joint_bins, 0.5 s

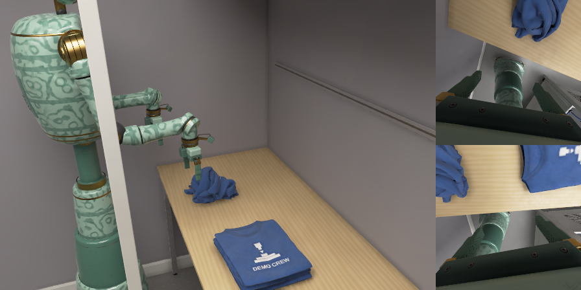R joints 6 6 3 86 43 -113 34, 371 -291 305, 0 0 -100, 0 -100 0, 110. L joints 7 -3 -28 89 41 -119 68, 339 80 324, 0 0 -100, 0 -100 0, 110. Torso joints 753. Base. Camera -143 -1667 1072, 38 83 -41, 90 -44 -4

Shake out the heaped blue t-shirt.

127 128 128 129 128 128 128 255 127 128 128 129 128 128 128 255 128 171 133 102
